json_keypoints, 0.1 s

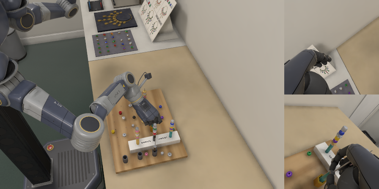R 570 -215 101, 15 6 -99, 50 -87 3, 1, tips 18 34 106, 20 56 109, 6 45 63, -10 43 56, -22 42 51. L 505 338 417, 0 0 -100, -100 0 0, 96, tips 15 12 123, 21 -106 124, 4 -106 125, -13 -107 122, -28 -104 102. Base. Camera 390 -814 974, 15 65 -74, 97 -23 -1
{"right": {"points": [551.6, -222.0, 219.6, 564.5, -206.0, 100.9, 575.1, -224.6, 101.4], "thumb": [17.9, 33.9, 106.3], "index": [20.1, 55.9, 108.5], "middle": [6.3, 44.7, 63.1], "ring": [-9.8, 42.7, 55.8], "little": [-22.1, 41.9, 50.6]}, "left": {"points": [505.2, 338.3, 536.8, 447.0, 338.3, 416.9, 563.0, 338.3, 416.7], "thumb": [15.1, 12.0, 123.1], "index": [21.1, -105.7, 124.2], "middle": [4.0, -106.2, 125.3], "ring": [-12.5, -106.9, 121.5], "little": [-28.1, -104.4, 102.2]}, "base": [0.0, 0.0, 0.000]}

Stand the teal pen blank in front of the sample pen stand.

{"right": {"points": [552.1, -219.1, 202.8, 565.5, -203.8, 84.1, 575.5, -221.1, 84.7], "thumb": [18.3, 38.7, 103.3], "index": [20.6, 48.3, 103.9], "middle": [6.3, 44.2, 63.7], "ring": [-9.9, 43.0, 55.8], "little": [-21.5, 41.5, 51.4]}, "left": {"points": [505.3, 338.5, 536.7, 447.0, 338.5, 416.9, 563.0, 338.5, 416.6]}, "base": [0.1, 0.1, 0.000]}
